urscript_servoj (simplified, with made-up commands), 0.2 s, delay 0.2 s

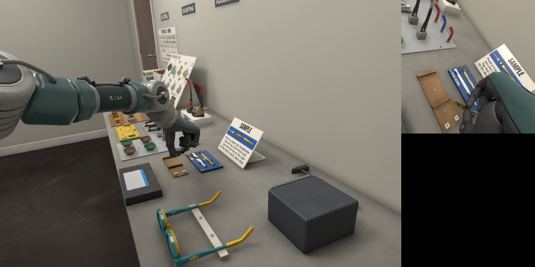R joints 1 51 -23 98 38 -42 15, 475 -289 55, -1 1 -100, 98 20 0, 0, tips 17 36 106, 19 54 108, 7 45 65, -10 41 58, -22 41 52. Torso joints 851. Base. Camera 66 -871 382, 60 72 -35, 75 -66 -7
servoj([0.0111, 0.8827, -0.4057, 1.7151, 0.6641, -0.7402, 0.2568])
rq_move(255)
set_thumb([0.017, 0.036, 0.106])
set_index([0.019, 0.054, 0.108])
set_middle([0.007, 0.045, 0.065])
set_ring([-0.010, 0.041, 0.058])
set_little([-0.022, 0.041, 0.052])
set_torso([0.851])
set_base([0.000, 0.000, 0.0000])

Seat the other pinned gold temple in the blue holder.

servoj([0.0279, 0.6283, -0.2778, 1.6694, 0.2297, -0.9839, 0.6594])
set_thumb([0.018, 0.040, 0.104])
set_index([0.020, 0.050, 0.107])
set_ring([-0.011, 0.042, 0.058])
set_little([-0.021, 0.040, 0.053])
set_base([0.000, 0.000, -0.0001])
